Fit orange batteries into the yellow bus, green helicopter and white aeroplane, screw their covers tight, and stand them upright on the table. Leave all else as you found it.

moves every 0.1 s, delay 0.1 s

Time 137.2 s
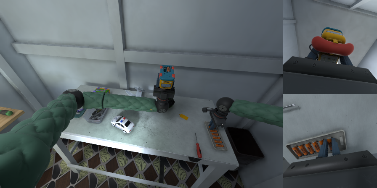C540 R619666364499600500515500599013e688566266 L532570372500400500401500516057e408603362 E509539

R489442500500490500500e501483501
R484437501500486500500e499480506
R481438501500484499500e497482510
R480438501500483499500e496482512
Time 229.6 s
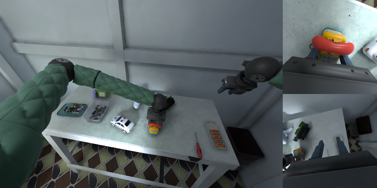C540 R611595367508586550599500484042e694547249 L523662363496600499401497516057e406565371 E509539

L499504500
L499503499
L499502499
L499499500
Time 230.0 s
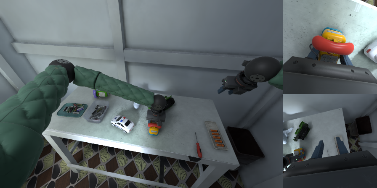C540 R611595367508586550599500484042e694547249 L523664363497600499401497516057e406566371 E509539

hold
hold
L499499499
hold
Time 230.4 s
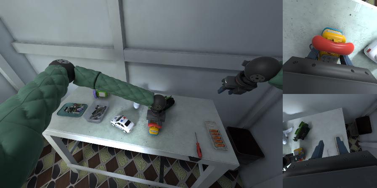C540 R611595367508586550599500484042e694547249 L523664363497600499401497516057e406566371 E509539

hold
L499499499500500500527
hold
hold
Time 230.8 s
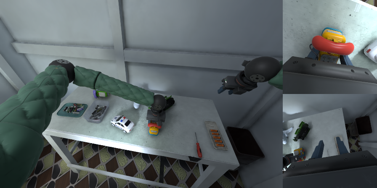C540 R611595367508586550599500484042e694547249 L523664363497600499401497516063e406566371 E509539

hold
hold
hold
hold
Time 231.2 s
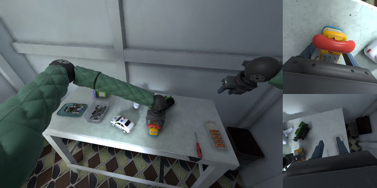C540 R611595367508586550599500484042e694547249 L523664363496600499401497516084e406566371 E509539

hold
R487504506499500501518 L499486499
R474510515498499502534 L499472499
R461516524497499503500 L499462500
R453520529497499504500 L498460499e497479500
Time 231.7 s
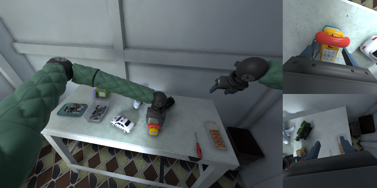C540 R601600374505588547599502484076e690548262 L523654363496600499401497516084e405561371 E509539

R449521532497499505500 L495456501e494476500
R448522532497498505500e473506561 L490455504e489477496
R449523530497498505500 L477460510e476482492
R449519531497499505500 L465462517501501499500e462480486
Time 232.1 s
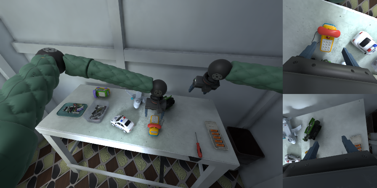C540 R580610388498590543599509486076e679549286 L518636365496600499401497516084e398550368 E509539

R447522531496499505500 L456465521e457483482
R448522531497499505500 L455468522500500499500e457487480
R449521532497498505500 L455467524e460487479
R449523532497498505500 L455467523
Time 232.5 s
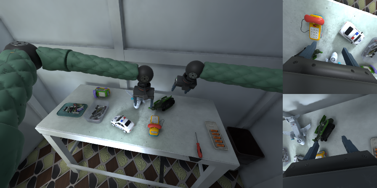C540 R558620402490592537598515487076e665554307 L500622375498600500401498517084e378542359 E509539

R449522532497499505500 L455467523500500499500
R448522532497499505500 L455467523
R449521532497498505500 L456469521e470492478
R449522532497498505500 L459469521501500500500e473492479
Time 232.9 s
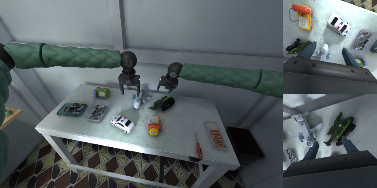C540 R536630416483593532597522489076e647562325 L481609385500600500401500517084e362538347 E509539

R451521532497499505500 L469476516e481497485
R451522532497499505500 L478482511500500500500e489500491
R452521531497499505500 L490490505e498499498
R455520530497499505500
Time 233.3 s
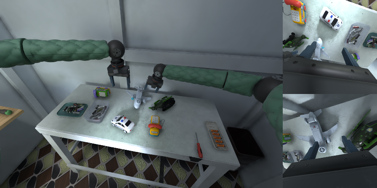C540 R515641430476594526595528489076e627570338 L471601391501600500401501517084e355536341 E509539

R463515524498499504500
R475510516499499503500
R488504508
hold
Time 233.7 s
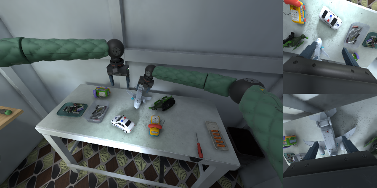C540 R503646438472593523594531489076e614576343 L471601390500600500401500517084e356536340 E509539

hold
R501498499
hold
hold
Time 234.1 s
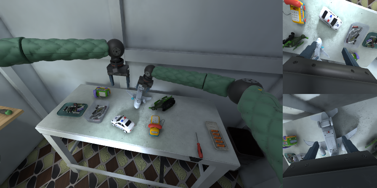C540 R503646438471593523594532489076e614576343 L471601391500600500401500517084e355536341 E509539

R502498499 L501499499
R503498499e494501502 L502499499
hold
hold
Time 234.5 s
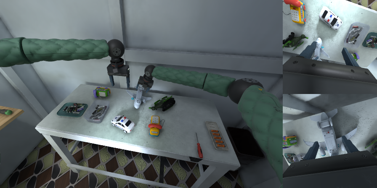C540 R503646438471593523594532489076e614575343 L471602391500600500401500517084e356536341 E509539

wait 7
R501498498
hold
hold
hold
R495511501499498501500
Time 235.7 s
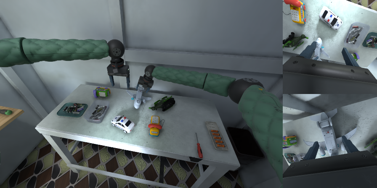C540 R503646438471593523594532489076e614575343 L471602391500600500401500517084e356536341 E509539

R489524504499496502500
R487532505499497502500
R488530506
R491523504
